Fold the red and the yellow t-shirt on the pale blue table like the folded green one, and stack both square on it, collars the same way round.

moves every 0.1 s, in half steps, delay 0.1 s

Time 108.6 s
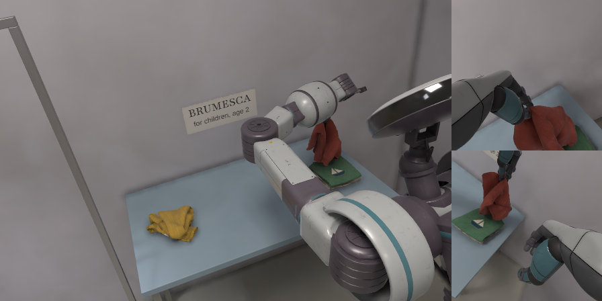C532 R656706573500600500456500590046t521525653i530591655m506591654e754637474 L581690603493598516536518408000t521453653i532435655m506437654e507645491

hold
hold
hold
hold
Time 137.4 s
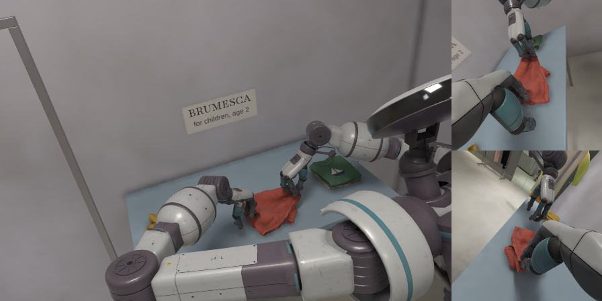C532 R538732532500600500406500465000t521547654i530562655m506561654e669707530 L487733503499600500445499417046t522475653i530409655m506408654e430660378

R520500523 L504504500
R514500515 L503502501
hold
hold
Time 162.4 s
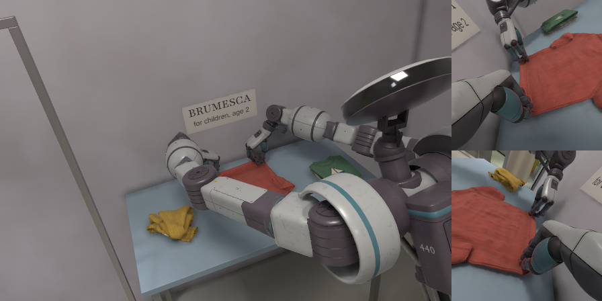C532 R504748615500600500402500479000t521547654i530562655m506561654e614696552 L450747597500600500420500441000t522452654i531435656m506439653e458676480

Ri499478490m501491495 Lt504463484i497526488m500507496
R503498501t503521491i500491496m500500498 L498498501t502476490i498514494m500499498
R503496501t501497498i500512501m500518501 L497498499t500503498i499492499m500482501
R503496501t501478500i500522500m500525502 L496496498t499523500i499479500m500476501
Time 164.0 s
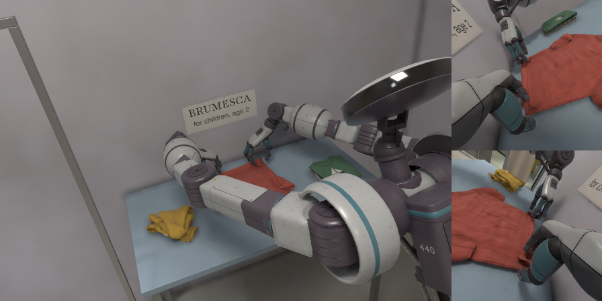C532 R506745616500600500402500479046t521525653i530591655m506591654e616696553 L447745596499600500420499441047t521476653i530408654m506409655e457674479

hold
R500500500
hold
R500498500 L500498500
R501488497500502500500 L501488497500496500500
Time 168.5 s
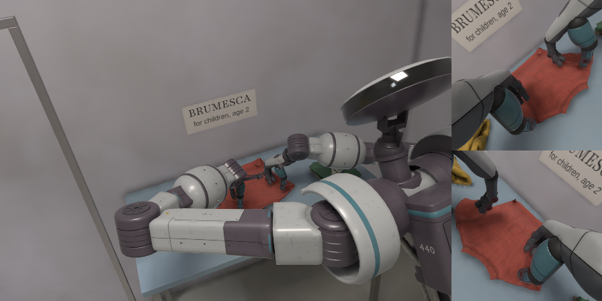C532 R520747564501600500436500576046t521525653i530591655m506591654e652715544 L480740540499600502518502402047t521476653i530408654m506409655e424657419

R500518500
R500510500
hold
hold
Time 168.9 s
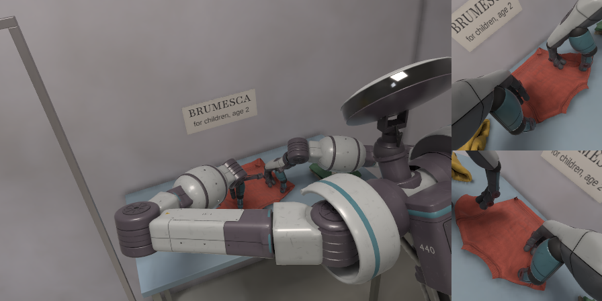C532 R520749564500600500436500577046t521525653i530591655m506591654e652717543 L480740540499600502518502402047t521476653i530408654m506409655e424657419

R504500502
R508500505
R514500507
R520498509
R526498511
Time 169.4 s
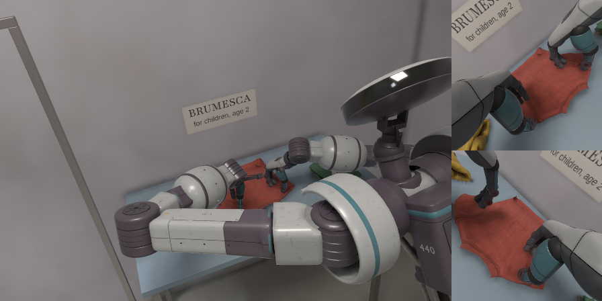C532 R522749565500600500436500577046t521525653i530591655m506591654e655716543 L480740540499600502518502402047t521476653i530408654m506409655e424657419

R531500511
R531500511e533488500
R531500511
R529498512
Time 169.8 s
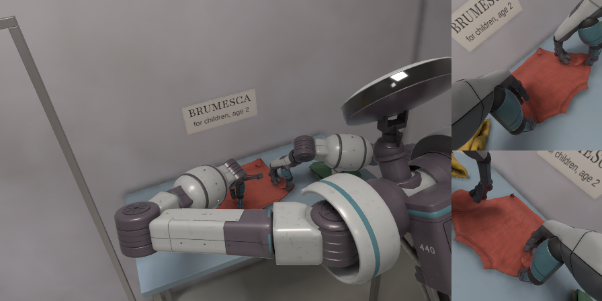C532 R528749568500600501436500577046t521525653i530591655m506591654e661714543 L480740540499600502518502402047t521476653i530408654m506409655e424657419

R529500512
R530500514
R531500511
R531500511
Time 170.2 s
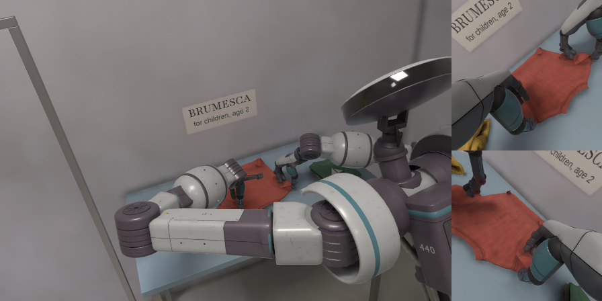C532 R534749570500600500436500577046t521525653i530591655m506591654e667713542 L480740540499600502518502402047t521476653i530408654m506409655e424657419

R530500509
R531500511
R531500511
R531500511
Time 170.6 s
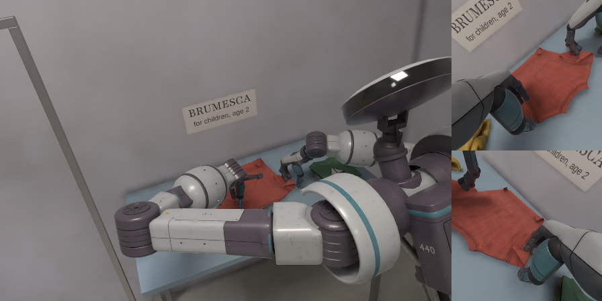C532 R541749572500600500436500577046t521525653i530591655m506591654e673712541 L480740540499600502518502402047t521476653i530408654m506409655e424657419

R531500511e531484497
R530500509
R530498509
R529500508
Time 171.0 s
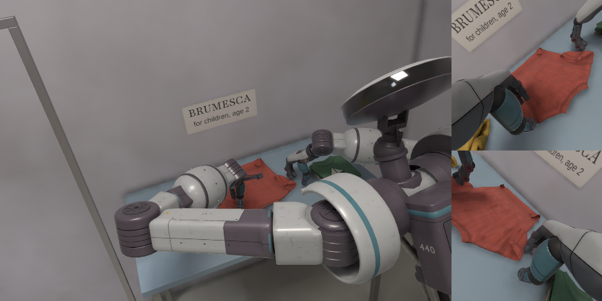C532 R547749574500600501436500577046t521525653i530591655m506591654e679709540 L480740540499600502518502402047t521476653i530408654m506409655e424657419

R524500508
R519500507
R512500504
hold
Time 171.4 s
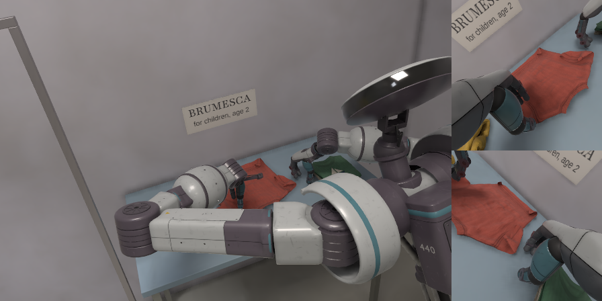C532 R551749576500600500436500577046t521525653i530591655m506591654e683708538 L480740540499600502518502402047t521476653i530408654m506409655e424657419

R503502501
hold
hold
R500490500
R501482497
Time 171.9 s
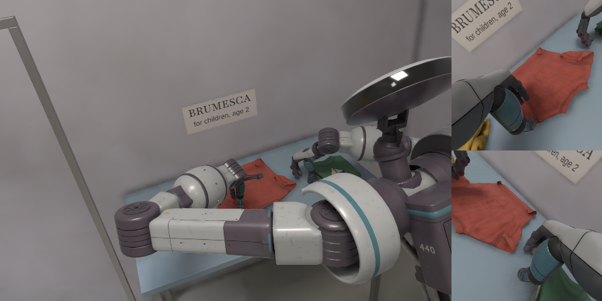C532 R552749576500600500436500577046t521525653i530591655m506591654e683708538 L480740540499600502518502402047t521476653i530408654m506409655e424657419

R501470497
R498468494
R489470490
R475478483501502502500
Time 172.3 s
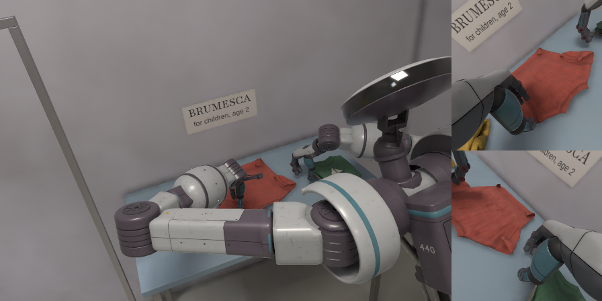C532 R552743575500600500436500577046t521525653i530591655m506591654e683706540 L480740540499600502518502402047t521476653i530408654m506409655e424657419

R459486477501504502500e461508513
R445490471501504502500e448512515
R443496470e442516514
R448502474500502500500e446520509
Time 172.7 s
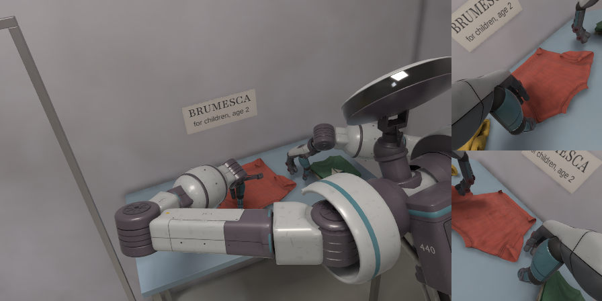C532 R543740570499600501438499578046t521525653i530591655m506591654e673709542 L480740540499600502518502402047t521476653i530408654m506409655e424657419

R457508478e454518506
R462510482e462514503
R471512485
R482510490
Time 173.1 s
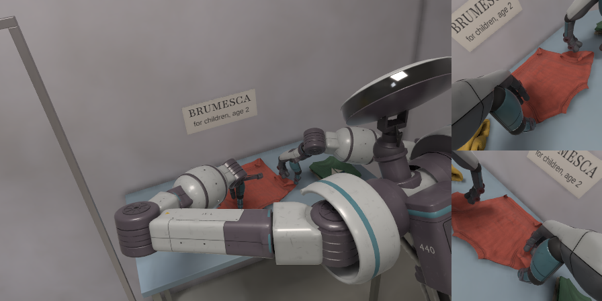C532 R534742566499600501438499579046t521525653i530591655m506591654e665712543 L480740540499600502518502402047t521476653i530408654m506409655e424657419

R492506495
hold
hold
R495500496 L504502500
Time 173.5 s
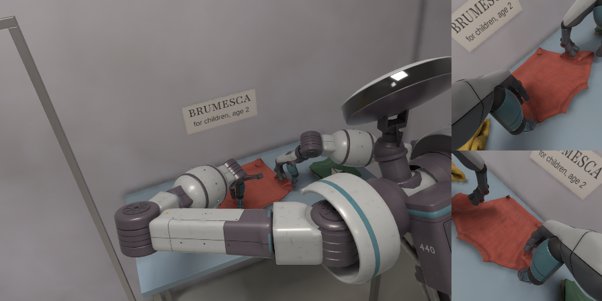C532 R533743565499600501438499578046t521525653i530591655m506591654e664712543 L480740540499600502518502402047t521476653i530408654m506409655e424657419

R489500490500496500500 L510506501
R483504485500494500500 L517512501500504500500
R479506483500492500500 L522516500500506500500
R480512480500490500500 L522520500500508500500
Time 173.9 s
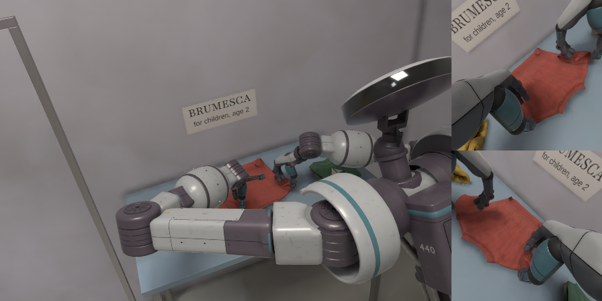C532 R530743562499600501435499576046t521525653i530591655m506591654e662713543 L483742541499600502516502401047t521476653i530408654m506409655e424658421

R481514481500488500500 L520522501500508500500
R487520487500490500500 L513526501500506500500
R493524493 L507528500
R499528498500498500500 L502528499
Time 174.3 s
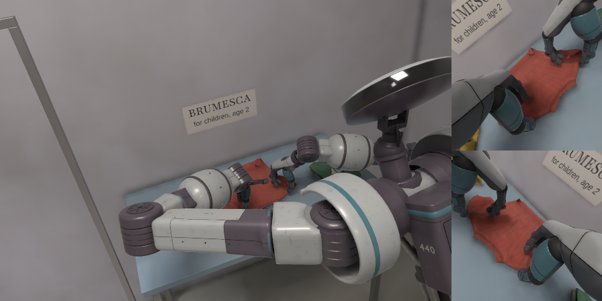C532 R527747559499600501431499572046t521525653i530591655m506591654e661715542 L486747541499600502512502401047t521476653i530408654m506409655e425661423

R499528498 L500524500
R499522498e505504497 L500518500
R499516498 L500512500
hold
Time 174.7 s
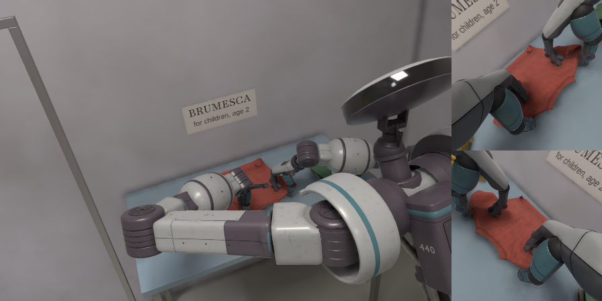C532 R527751559499600501430499572046t521525653i530591655m506591654e661716541 L486751541499600502512502401047t521476653i530408654m506409655e425663423

R500504500 L500504500
hold
hold
Rt500503500i500497500m500498500 L501502502t500497500i500501500m500502500
R498502504t500506500i500494500m500495500 L499502503t500494500i500504500m500505500
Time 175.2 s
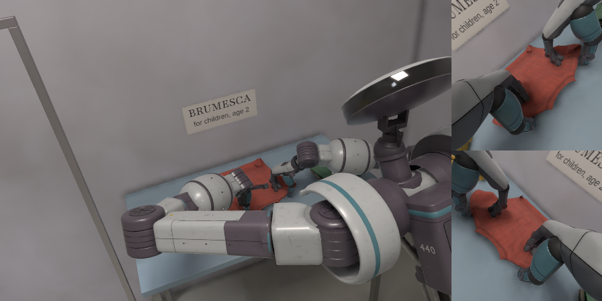C532 R527752559499600501430498572046t521525653i530591655m506591654e661716541 L486751541499600502512502401047t521476653i530408654m506409655e425663423

Ri500494500 L500502504t500494500m500505500
R496502505t500505500i500494500m500495500 L499502506t500495500i500504500m500505500
Rt500504500i500494500m500495500 L499504506t500495500i500504500m500505500
R497502502t500504500i500493500m500495500 L499504506i500504500m500505500
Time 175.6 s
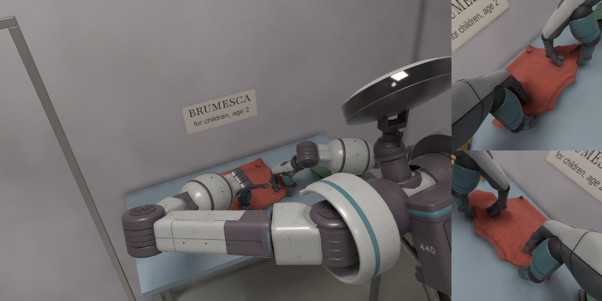C532 R526752560499600501430498572034t521531653i530585655m506586654e661716541 L486751542499600502512502401036t521470653i529413654m506414655e425663424

R497502502t500505500i500493500m500495500 Lt500495500i500504500m500505500
R496502505t500505500i500493500m500495500 L499504506t500494500i500504501m500505500
R496502505t500505500i500493499m500495500 L499504506i500504501m500505500
R496502505t500505500i500493499m500495500 L499504506t500494500i500505500m500505500
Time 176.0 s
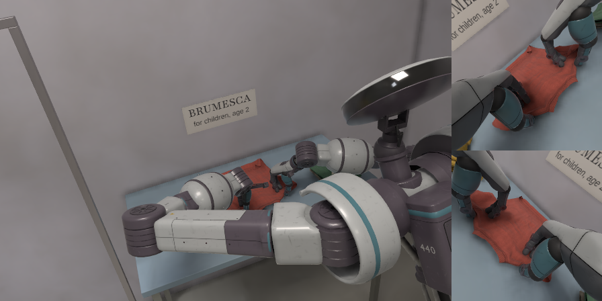C532 R526752561499600501430498572021t522536654i530577655m506579654e660716542 L486751543499600502512502401026t521466654i529418655m506420655e425663425

Rt500505500i500493500m500495500 L499504506t500494500i500506500m500505500
R498502504t500505500i500495500m500495500 L499504506t500494500i501506500m500505500
R498502504t500505500i500494500m500495500 Lt500494500i500506500m500506500
R496504505t500506500i500493500m500495500 L498504504t500494500i500506500m500506500
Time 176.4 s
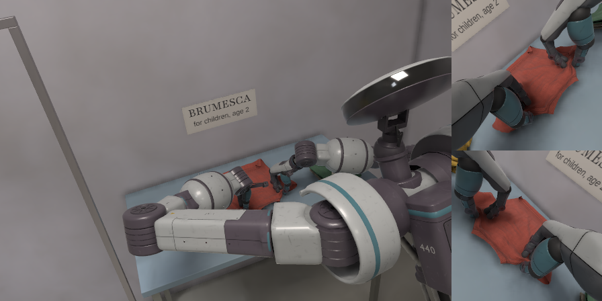C532 R525752561499600501430498572009t522542654i530570655m506573655e659716542 L486751544499600502512502401013t522459654i530425655m506426655e426663425

R495502503t499506500i500493500m500495500 L499504506t500494500i500506500m500506500
R497504502t499506500i500493499m500495500 Lt500494500i500506500m500506500
R498504504t500507499m500495500 L500506504t500493499i500507499m500506499
R498504504t500504499m500494500 L499506503t500493499i500507499m500506499
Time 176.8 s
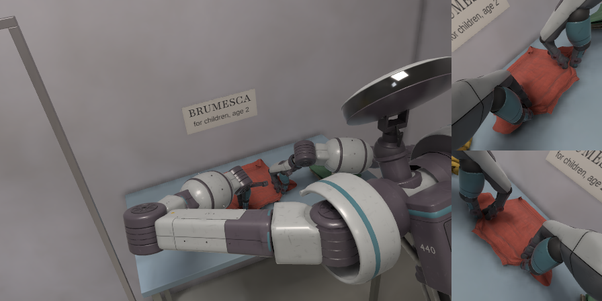C532 R524752562499600501430498572001t521545655i530565656m506568655e659716542 L486751545499600502512502401001t522454654i530431655m506432655e426663426

R498504504m500494500 L499506503i500507499m500506499
Rt500507498i500495498m500499499 Lt500490497i500506498m500503499
Rt501519494i499488495m500496497 Lt502476491i499514494m501507496
Rt503531489i499480492m501493495 Lt503464485i499521490m501511494
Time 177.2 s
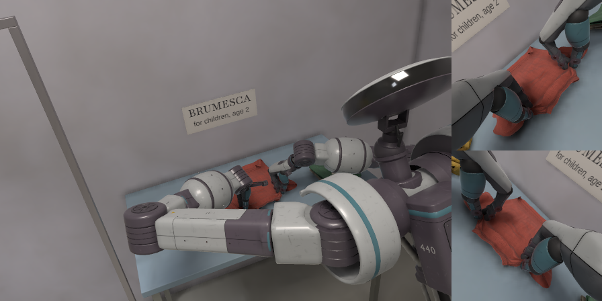C532 R524752562499600501430498572000t521545654i530564655m506564655e658716542 L486751545499600502512502401000t522454655i530434655m505435655e426663426

Rt504538483i498474488m501490494 Lt504462483i499524489m501512494
hold
hold
hold
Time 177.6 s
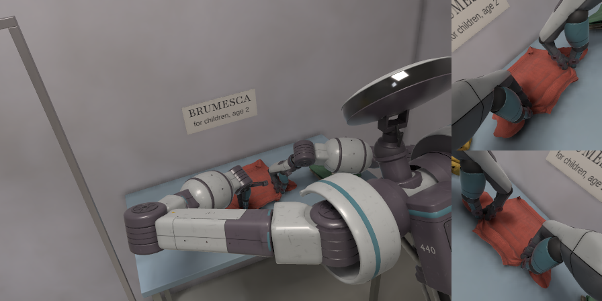C532 R524752562499600501430498572000t521547654i531564655m506563653e658716542 L486751545499600502512502401000t522452654i529433655m505437654e426663426

hold
R501496502t505536484 L498500501
R501488502 L498492501e499488503
R500476504 L498480501
R500464504 L498466504
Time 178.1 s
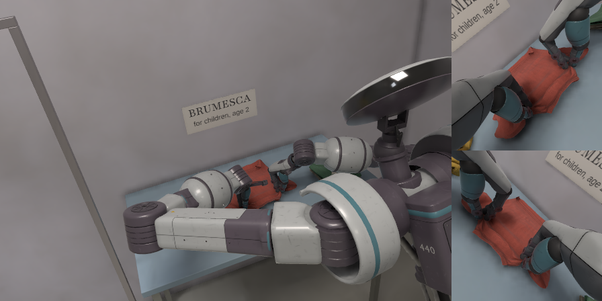C532 R524750562499600501430499572000t521548654i531564655m506563653e658716543 L485749545499600502512502401000t522452654i529433655m505438654e426662426

R499454506 L497458507
R496450505e494474516 L495454508
R494452509 L494452513
R494452513 L492454517
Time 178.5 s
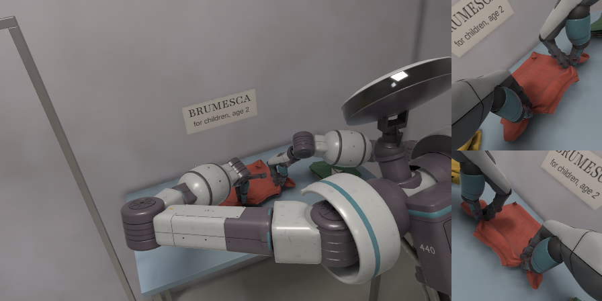C532 R523740564499600501430498572000t521548654i531564655m506563653e656711545 L485740547499600502512502401000t522452654i529433655m505438654e425658426

R493460514 L491460520
R491464515 L490462518e502474511
R492472513 L493472514e502476511
R494480509 L495480510e503486508
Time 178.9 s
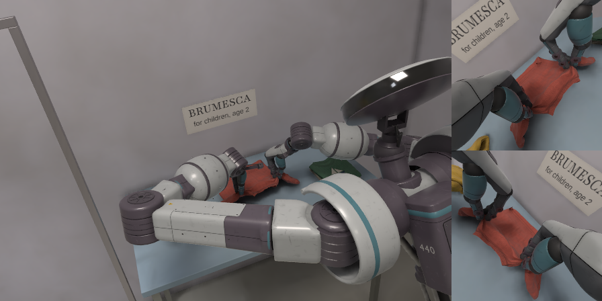C532 R522733567499600501430499572000t521548654i531564655m506563653e654709548 L483733550499600502512502401000t522452654i529433655m505438654e426653427

L497490507e501498502
hold
hold
R501500502
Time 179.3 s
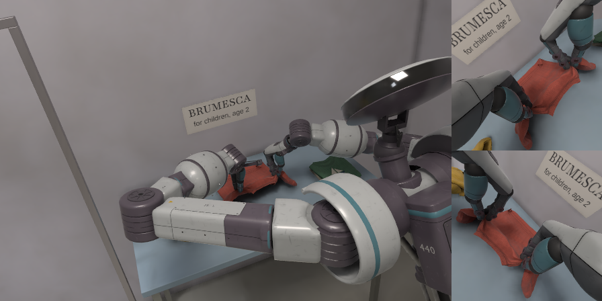C532 R521731567499600501430499572000t521548654i531564655m506563653e653708548 L483732551499600502512502401000t522452654i529433655m505438654e426653428

hold
hold
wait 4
R496492505 L497492507
R493482512 L492482513500502500500
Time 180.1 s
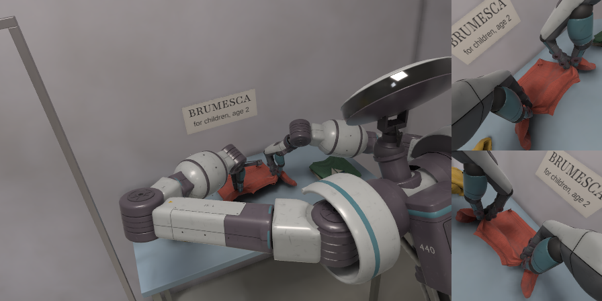C532 R522731567499600501430499572000t521548654i531564655m506563653e653707548 L483732551499600502512502401000t522452654i529433655m505438654e426653428

R487466520500502500500 L486466523
R482456528 L482456531500502500500
R478444536500504500500e470468520 L477446539500502500500
R476438540e468462521 L475440542500504500500
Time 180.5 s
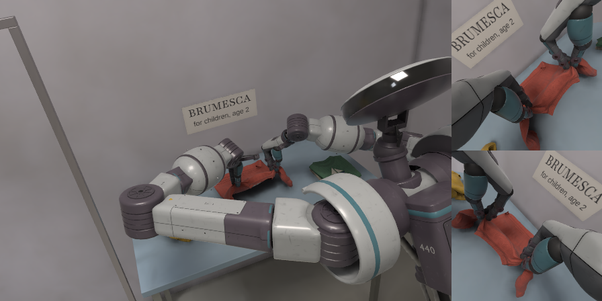C532 R519724572499600501431499572000t521548654i531564655m506563653e648703551 L479724556499600502510502401000t522452654i529433655m505438654e426649430

R476434540501504502500e465462520 L474434545
R476434540 L474434545500502500500
R477434541500504500500 L474434545500502500500e510466522
R477434541 L474432545500504500500
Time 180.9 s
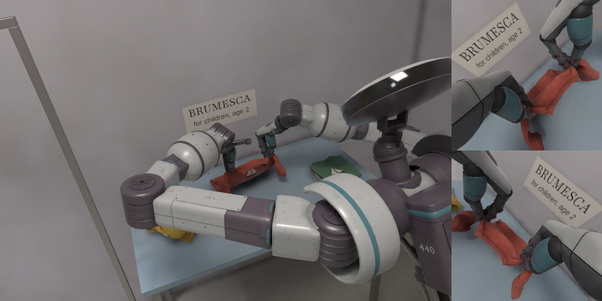C532 R514711580499600501433498574000t521548654i531564655m506563653e640695555 L474711565500600501508502400000t522452654i529433655m505438654e428643434

R478432540 L474432545
R478434540501502502500 L475436542500502500500
R478432540501504502500 L478434543501502502500
R480434539 L478432543501502502500e514472529
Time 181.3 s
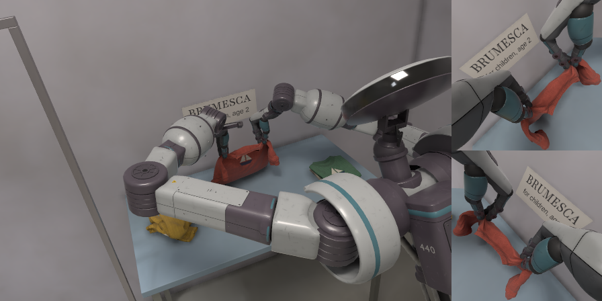C532 R509697588499600501434499575000t521548654i531564655m506563653e633687557 L469697574500600501506501400000t522452654i529433655m505438654e430638440

R480432539 L478434543e515472531
R480430539502502499500e479472504 L478430543e518472531
R479430537e463446509 L479430542500502500500e519474533
R479434537500502500500e463444509 L479432542e519476533
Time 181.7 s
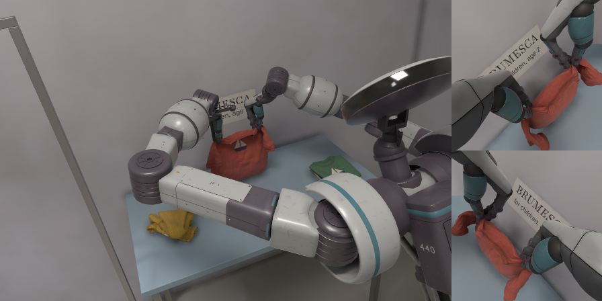C532 R505683596499600501435498576000t521548654i531564655m506563653e625678559 L465684583500600501505501400000t522452654i529433655m505438654e434633446

R478426540501502502500e464440507 L478430543501502502500e522476534
R482432538501502502500 L478434540501502502500e523476535
R484436534 L482436535
R486444530500502500500 L485444531
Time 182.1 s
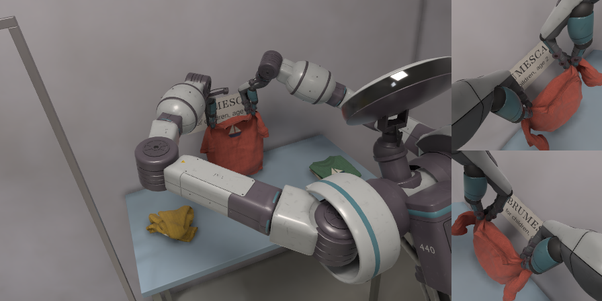C532 R501670604499600501436498577000t521548654i531564655m506563653e618667560 L461670591499600501503501400000t522452654i529433655m505438654e439628453

R488456522 L489458524
R493470514 L492472517
R497488507 L495486508
L498494501500502500500
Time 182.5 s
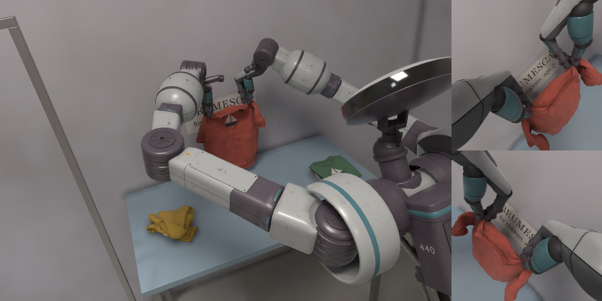C532 R499662608499600501437499577000t521548654i531564655m506563653e614662560 L459662595499600502503502400000t522452654i529433655m505438654e441626457

hold
hold
hold
hold
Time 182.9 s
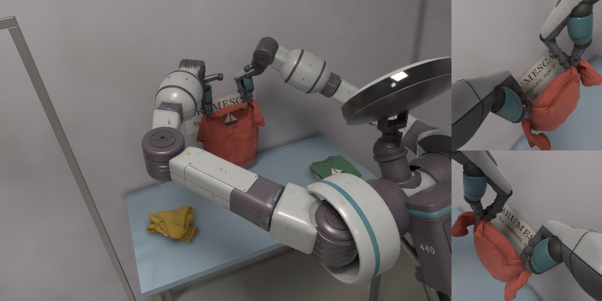C532 R498661608499600501437499577000t521548654i531564655m506563653e614662560 L459661595499600502502502400000t522452654i529433655m505438654e441626457

hold
hold
hold
hold
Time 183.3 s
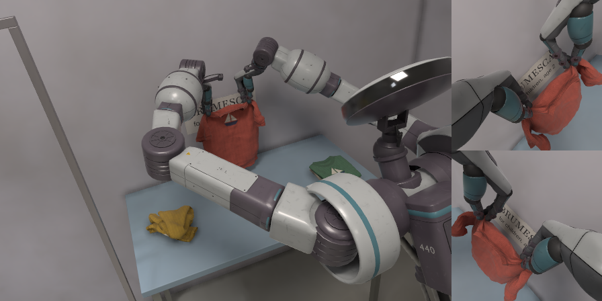C532 R499661608499600501437498577000t521548654i531564655m506563653e614662560 L459661595499600502503502400000t522452654i529433655m505438654e441626457

hold
hold
hold
hold
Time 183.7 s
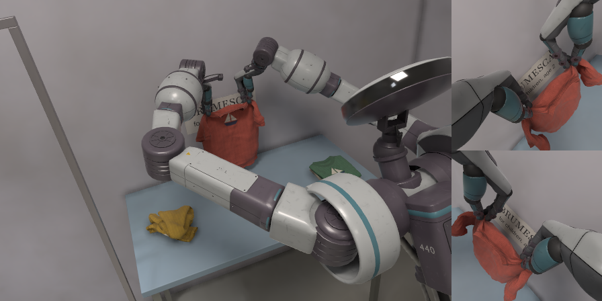C532 R498661608499600501437498577000t521548654i531564655m506563653e614662560 L459661595499600502503502400000t522452654i529433655m505438654e441626457

hold
hold
hold
hold
